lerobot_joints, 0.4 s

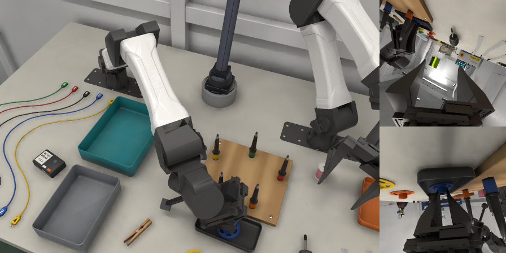R joints 47 49 65 37 53 -47, 384 156 20, -17 70 -70, -97 -24 0, 17. L joints -46 -41 151 32 31 -32, 282 341 111, 84 -35 -41, 28 93 -24, 75. Camera 750 208 746, -61 -24 -75, -37 93 0
{"right_j1.pos": 46.8, "right_j2.pos": 49.0, "right_j3.pos": 64.7, "right_j4.pos": 37.0, "right_j5.pos": 53.0, "right_j6.pos": -47.0, "right_grip.pos": 22, "left_j1.pos": -46.4, "left_j2.pos": -40.6, "left_j3.pos": 150.6, "left_j4.pos": 31.7, "left_j5.pos": 31.5, "left_j6.pos": -32.2, "left_grip.pos": 100}

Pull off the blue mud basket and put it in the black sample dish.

{"right_j1.pos": 46.8, "right_j2.pos": 49.1, "right_j3.pos": 64.7, "right_j4.pos": 37.1, "right_j5.pos": 52.9, "right_j6.pos": -47.0, "right_grip.pos": 37, "left_j1.pos": -46.4, "left_j2.pos": -40.6, "left_j3.pos": 150.6, "left_j4.pos": 31.7, "left_j5.pos": 31.5, "left_j6.pos": -32.2, "left_grip.pos": 100}
